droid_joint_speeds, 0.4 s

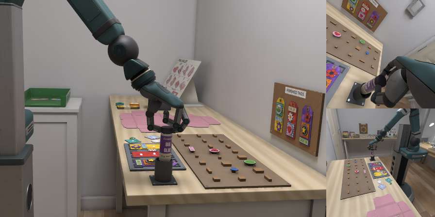R joints 107 13 127 3 0, -68 -464 119, 0 0 -100, -29 -96 0, 14, tips 17 27 107, 17 66 108, 6 45 63. Torso joints 595. Base. Camera -961 -303 343, 97 -16 -17, -16 -99 4

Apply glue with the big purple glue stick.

[0.00, 0.10, 0.03, -0.13, 0.00, 1.00, -0.001, -0.006, 0.001, -0.002, 0.007, 0.002, 0.000, 0.000, 0.000, 0.000, 0.000, 0.000, 0.000]
